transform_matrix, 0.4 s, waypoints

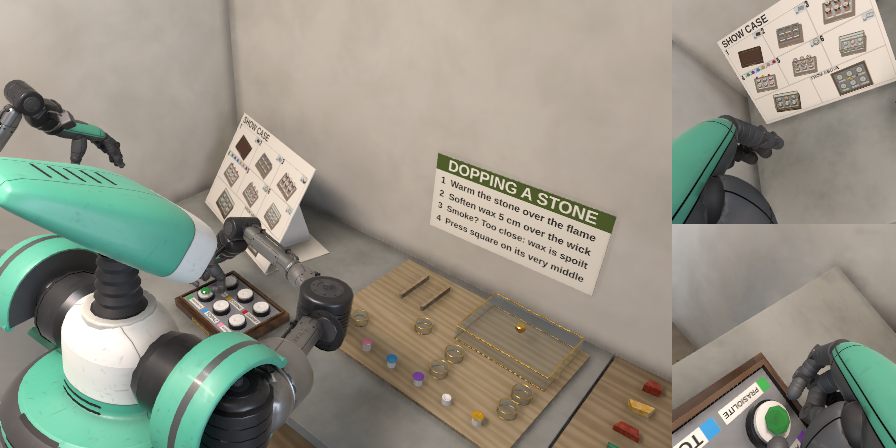R 417 254 45, 0 1 -100, -20 98 1, 20, tips 17 23 107, 17 71 108, 6 44 74, -10 41 65, -22 39 59. L 332 463 325, 0 0 -100, -100 0 0, 96, tips 15 12 123, 21 -106 124, 4 -106 125, -13 -107 122, -28 -104 102. Base. Camera -309 -637 932, 69 49 -53, 59 -81 1
right matrix: -0.981 -0.196 -0.001 0.417 -0.196 0.980 0.014 0.254 -0.002 0.014 -1.000 0.045; gripper: 0.020; thumb: 0.017 0.023 0.107; index: 0.017 0.071 0.108; middle: 0.006 0.044 0.074; ring: -0.010 0.041 0.065; little: -0.022 0.039 0.059
left matrix: 0.000 -1.000 0.000 0.332 -1.000 0.000 -0.001 0.463 0.001 0.000 -1.000 0.325; gripper: 0.096; thumb: 0.015 0.012 0.123; index: 0.021 -0.106 0.124; middle: 0.004 -0.106 0.125; ring: -0.013 -0.107 0.122; little: -0.028 -0.104 0.102
base: 0.000 0.000 0.000

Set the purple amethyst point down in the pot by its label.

right matrix: -0.981 -0.196 -0.001 0.421 -0.196 0.980 0.014 0.226 -0.002 0.014 -1.000 0.086; gripper: 0.021; little: -0.021 0.039 0.059
